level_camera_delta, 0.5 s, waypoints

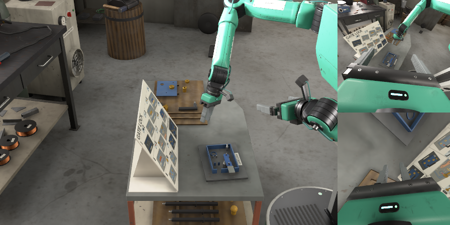R 149 1057 1527, -25 95 -19, -57 -31 -76, 33. L 326 703 1092, -40 37 84, 91 4 41, 110. Base. Camera 1152, -1 56 83, 100 1 0

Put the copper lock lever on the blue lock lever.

R398502603544444494500 L500499501500500500500 B500500500
